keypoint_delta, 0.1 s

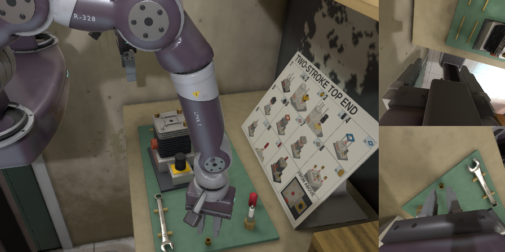R 44 611 464, 0 100 1, -96 0 27, 24. L -190 456 943, 0 100 0, 30 0 -95, 94. Base. Camera 677, 0 58 81, 100 0 0

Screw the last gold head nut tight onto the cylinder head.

R499513498502499500501500498 L500500500 B500500500
